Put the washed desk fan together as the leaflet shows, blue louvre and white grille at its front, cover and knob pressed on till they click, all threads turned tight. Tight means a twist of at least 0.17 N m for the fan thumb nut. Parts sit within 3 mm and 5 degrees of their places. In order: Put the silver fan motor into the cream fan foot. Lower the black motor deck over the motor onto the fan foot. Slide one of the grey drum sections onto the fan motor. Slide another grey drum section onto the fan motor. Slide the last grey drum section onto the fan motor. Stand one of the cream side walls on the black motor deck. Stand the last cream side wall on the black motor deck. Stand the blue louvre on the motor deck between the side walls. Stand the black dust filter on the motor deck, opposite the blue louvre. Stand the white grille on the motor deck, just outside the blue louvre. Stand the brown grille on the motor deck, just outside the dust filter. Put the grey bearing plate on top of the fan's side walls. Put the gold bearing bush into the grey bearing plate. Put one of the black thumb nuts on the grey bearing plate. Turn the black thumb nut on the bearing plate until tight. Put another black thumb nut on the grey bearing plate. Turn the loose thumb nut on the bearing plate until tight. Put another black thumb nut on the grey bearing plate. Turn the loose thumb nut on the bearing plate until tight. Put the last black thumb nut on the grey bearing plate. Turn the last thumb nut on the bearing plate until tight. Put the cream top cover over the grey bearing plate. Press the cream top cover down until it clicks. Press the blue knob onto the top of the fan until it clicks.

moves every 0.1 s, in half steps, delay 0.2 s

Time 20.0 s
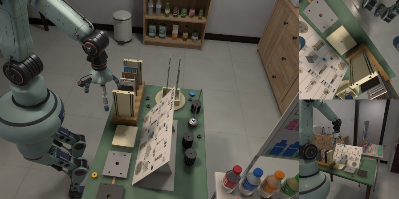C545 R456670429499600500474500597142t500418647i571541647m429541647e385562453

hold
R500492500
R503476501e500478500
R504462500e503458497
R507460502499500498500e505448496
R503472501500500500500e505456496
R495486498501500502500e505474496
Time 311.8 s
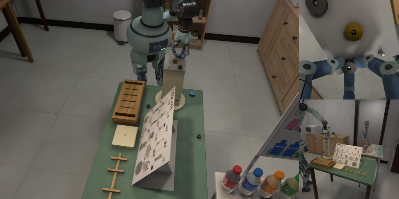C545 R546678518500600500448500585018t500483646i515508646m485509646e524563584

R500498502500398500500t500494500i506503500m494503500
R500500500500396500500t500493500i505503500m495503500
R500500500500396502500t500496500
R500500500500398502500t500498500
R500500500500398500500t500500501
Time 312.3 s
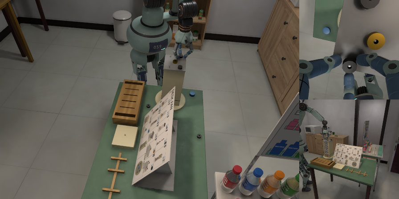C545 R546678518499600499402499520032t500476646i521512646m479512646e524563585

R498500500500396500500
R498500500500396502500
R500500500500398502500
R502500500502398502500
R500500500502398502500
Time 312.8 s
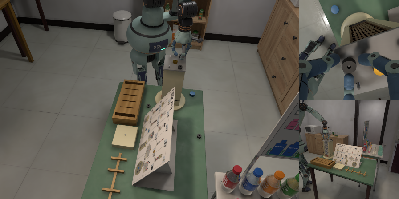C545 R546678518499600499429499430034t500475647i522512646m478513646e524562585

R500500500500398500500
R500500500500398500500
R500500500500398502500
R500500500500396502500
R500500500500396502500
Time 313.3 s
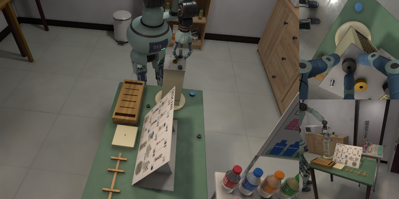C545 R546678518500600499508499400034t500475647i522512646m478513646e524563585

R500500500502398502500
R500500500502398500500
R500500500500398500500
R500500500500398502500
R500500500500398502500
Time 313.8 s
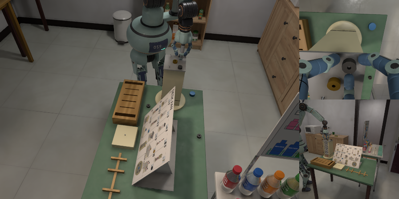C545 R546678518500600500587500451034t500475647i522512646m478513646e524563585

R500500500500396500500
R500500500500396500500
R500500500500398502500
R500500500500398502500
R500500500500398500500
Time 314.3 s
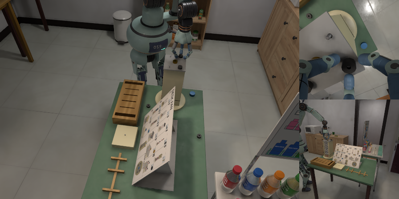C545 R546678518500600500589500545034t500475647i522512646m478513646e524563585

R500500500500398500500
R500500500500398502500
R500500500500404502500
R500500500500440500500
R500500500500480500500
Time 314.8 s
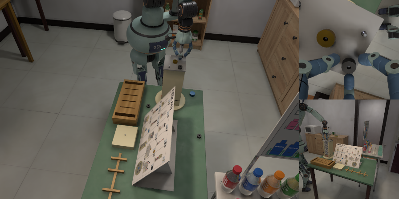C545 R546678518499600500513500599034t500475647i522512646m478513646e524563585

hold
hold
Rt500505500i496498500m504498500
hold
R500500500500502500500t500505500
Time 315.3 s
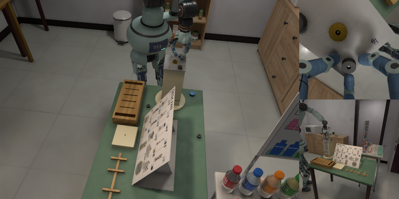C545 R546678518499600500486500599033t500476647i521512646m479512646e524563585

R500500500500504500500t500505500i496498500m504498500
R500500500500510500500t500504500i496498500m504498500
R500500500500520500500t500501500i496498500m504498500
R500500500500544498500t500503499i498499499m502499499
R500500500500578498500t500506497i495497497m505496497
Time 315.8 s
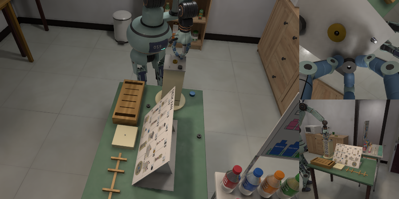C545 R546678518499600500492500600021t500482647i516509646m484510647e524563585

R498500500500600500500t500508496i493496496m506495496
R500500500500608500500t500508496i491496496m507495496
R500498500500608500500t500509496i491496495m508494495
R500498500500608498500t500509496i489495495m509493495
R500498500500608498500
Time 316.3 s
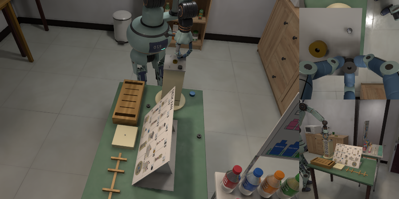C545 R546678518499600500568501574018t500483646i515508646m485509646e524563584

R500498500500608500500
R500498500500608500500i489496495
R500498500500608500500
R500498500500608498500
R500498500498608498500
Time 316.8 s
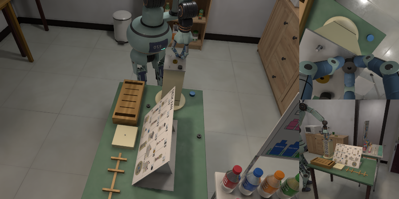C545 R546678518499600500598501480018t500483646i515508646m485509646e524563584

R498498500498608500500
R498498500500610500500
R500498500500608498500
R498498500500608498500
R498498500500608498500
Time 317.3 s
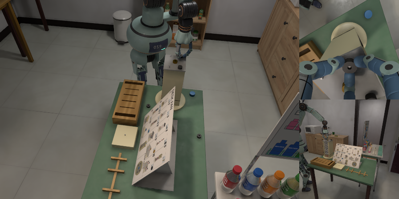C545 R546678518499600500523500403018t500483646i515508646m486509646e524563585

R500498500500610500500
R498498500500608500500
R498498500500608498500m508492495
R498498500500610498500
R498498500500608500500
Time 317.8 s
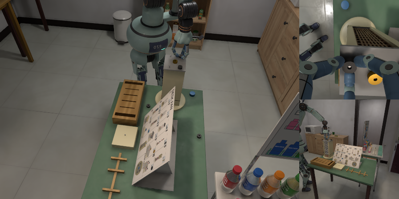C545 R546678518500600500429500430018t500483646i515508646m486509646e524563584

R500498502500608500500
R500498502498608500500
R498498502498610500500
R500496502500610498500
R500496502500608498500
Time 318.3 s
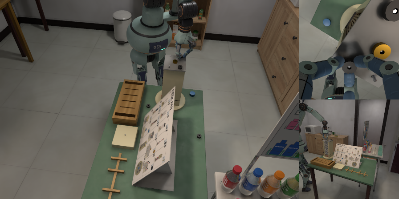C545 R546678518499600499403499525018t500483646i515508646m485509646e524563585

R500498502500608498500
R500498502500584500500
R500496502500540500500
R500496502500510500500
hold
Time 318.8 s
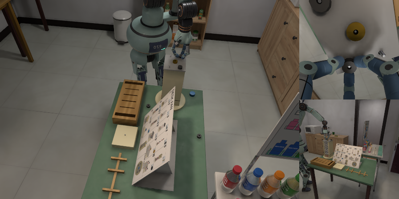C545 R546678518500600499450500586018t500483646i515508646m485509646e524563585

hold
R500498502500496500500t500505498i494498497m504496498
R500498502500486500500t500500499i499500500m501500500
R500498502500452500500t500498500i502501500m498501500
R500498500500416502500t500496500i504502500m496502500
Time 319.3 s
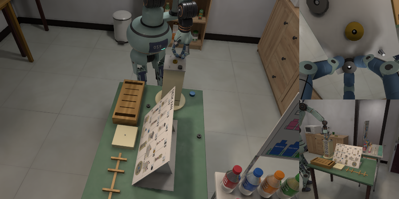C545 R546678518500600499446500584019t500482647i515509646m485509646e524563585

R498498500500400502500t500493500i506503500m494504500
R498500500500396502500i506503500m494504500
R498500500500398500500i504502500m497503500
R500500500500398500500
R500502498500396502500
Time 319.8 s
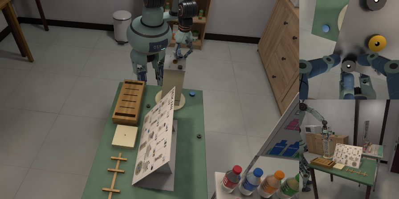C545 R546678518500600499401500511034t500475646i522512646m478512646e524562585

R500502498500396502500
R500500500500398500500
R498500500500398500500
R498500500500398502500
R500500500500398502500
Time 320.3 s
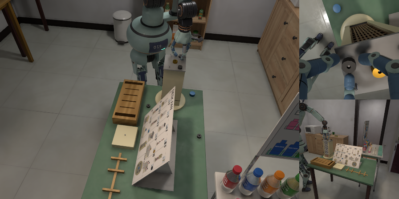C545 R546678518500600499429499430035t500474646i522512646m479513646e524562585

R502500500500396502500
R500500500500396502500
R500500500500398502500
R500500500500398500500
R500500500500396500500
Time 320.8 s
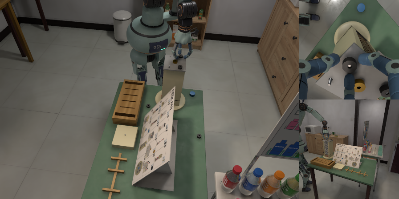C545 R546678518499600499527499404035t500474646i522512646m479513646e524563585

R500500500500398502500
R500500500500398502500
R500500500500398502500
R500500500500398502500
R500500500500398502500
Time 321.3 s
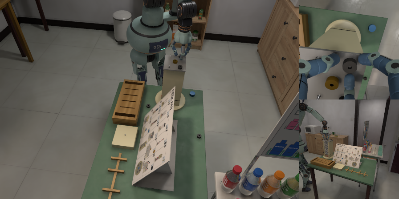C545 R546678518500600499595500469035t500474646i522512646m479513646e524563585

R500500500500398502500
R500500500500396502500
R500500500500398500500
R500500500500398500500
R500500500500396502500
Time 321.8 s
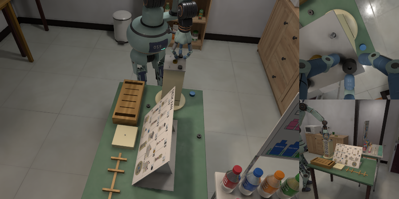C545 R546678518499600500585501553035t500474646i522512646m479513646e524563585

R500500500500396502500
R500500500500396500500
R500500500500404500500
R500500500500442500500
R500500500500480500500
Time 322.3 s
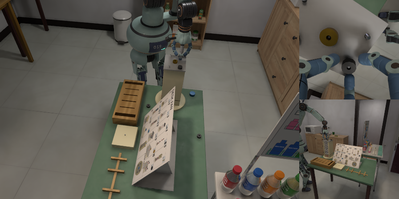C545 R546678518500600500504500600035t500474646i522512646m479513646e524563585

hold
hold
Rt500510500i492496500m508495500
Rt500503499i497499499m503498499
R500500500500502500500t500503500i497499500m502498500
R500500500500504500500t500504500i497498500m503498500
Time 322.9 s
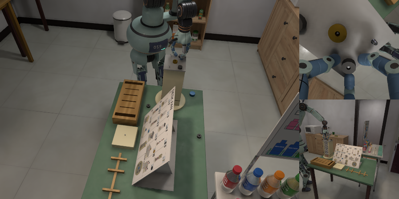C545 R546678518500600500487500599028t500479647i520511646m481511646e524563585

R500500500500510500500t500503501i498499501m502498501
R500500500500520500500t500504501i497498501m503498501
R500500500500544500500t500501500i499500500m501499500
R500500500500578500500t500505497i495497497m505496497
R498500500500600500500t500508495i491495495m510493494
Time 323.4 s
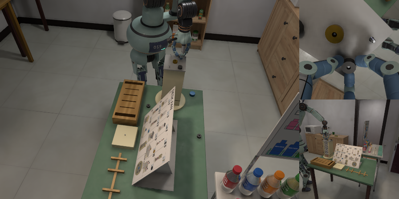C545 R546678518500600500506500600021t500482647i516509647m484510647e524563585

R498500500500606498500t500510495i490494494m511492493
R498500498500608498500
R498498498500610500500
R500498500500610500500m510491494
R500498500500608498500t500507497
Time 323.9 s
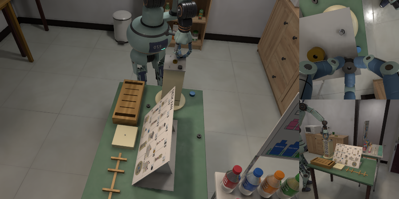C545 R546678518500600499581500558018t500484646i514509645m485511646e524563585

R498498500500608498500
R500498500500608500500
R500498500500610500500
R498498500500610498500
R500498500500608498500
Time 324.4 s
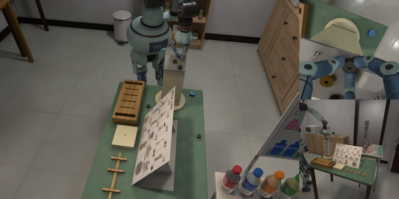C545 R546678518499600499587501451018t500483646i515508645m485510646e524563585

R500498500500608498500
R500498500500608498500
R500498500500610500500
R500498500500610500500t500508496i490496495
R500498500500610498500
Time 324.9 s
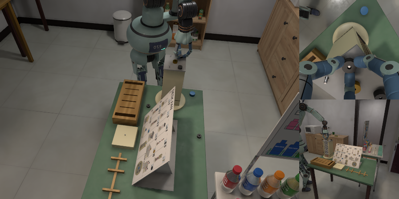C545 R546678518500600500513500401018t500483646i515508645m485510646e524563585

R500498500500610498500
R500498500500608498500
R500498500500608500500
R500498500500608500500
R500498500500608500500
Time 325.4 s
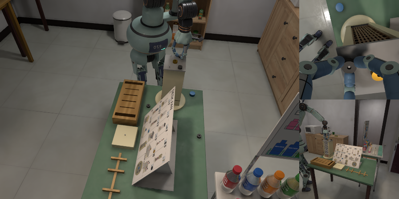C545 R546678518500600500421500438018t500483646i515509645m485510646e524563584

R500498500498610498500
R500498500498608498500
R500498500500608498500i491495496m509491494
R500498500500610500500
R500498500500610500500
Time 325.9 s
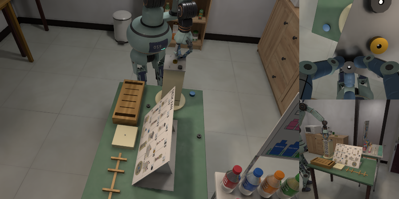C545 R546678518500600499406500535018t500483646i514509645m485510646e524563584

R500498500500584500500
R500498500500540500500
Rt500507497i494497497m508492495
Rt500506497i495498498m506493496
hold
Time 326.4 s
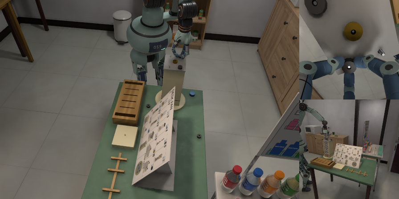C545 R546678518500600499451500587018t500483646i514509645m485509646e524563584

R500498500500498500500t500503499i498499499m503497498
R500498500500494500500t500501500i500499500m501500500
R500498500500470500500t500498500i502501500m498501500
R500498500500432500500t500496500i503502500m497502500
R500500500500406500500t500493500i505503500m495503500
R500500500500398500500i506503500
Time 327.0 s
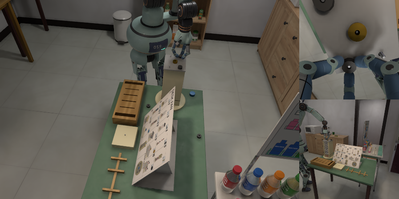C545 R546678518500600499430500571023t500481646i516510646m483510646e524563585

R498502500500398502500
R498502500500398502500
R500500500500396500500i501500501
R500500498500396500500
R498500498500396502500
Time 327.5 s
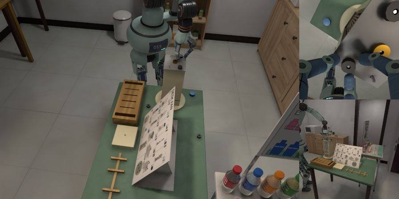C545 R546678518500600500402500483034t500475646i522513646m478513646e524563584

R500500500500396502500
R500500500500398500500
R500500500500398500500
R500500500500398500500
R500500500500396502500
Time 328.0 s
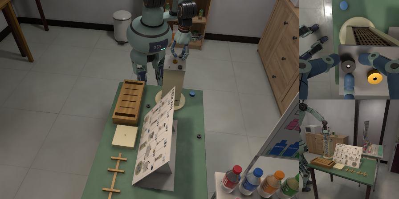C545 R546678518500600500459500409034t500475646i522513647m478513646e524563584

R500500500500396502500
R500500500500398500500
R500500500500398500500
R500500500498398502500
R500500500498396502500
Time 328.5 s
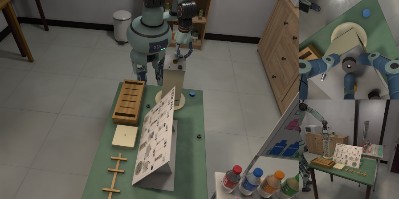C545 R546678518500600500553500415034t500475646i522513647m478513646e524563584

R500500500500396502500
R500500500500398502500
R500500500500398500500
R500500500500398500500
R500500500500398502500
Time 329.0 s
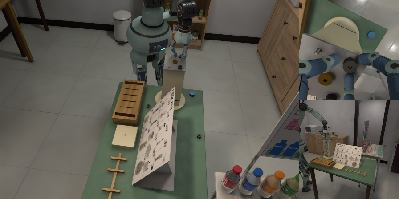C545 R546678518500600499600500497034t500475646i522513647m478513646e524563584

R500500500500396502500
R500500500500396502500
R500500500500398500500
R500500500500398500500
R500500500498398502500
